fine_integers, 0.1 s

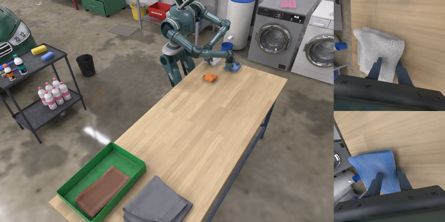R 544 49 23, -1 41 -91, 5 -91 -41, 38. L 336 36 22, 0 40 -92, -2 -92 -40, 37. Base. Camera 1265 -1806 1350, -46 56 -69, 80 60 -4
54413,4881,2311,-27164,-703,48,3820,33624,3597,2249,-27313,249,-18,3687,0,0,0

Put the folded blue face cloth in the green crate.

54528,5156,2203,-26990,-703,30,3120,33638,3877,2141,-27139,246,-28,3087,4,-5,-1
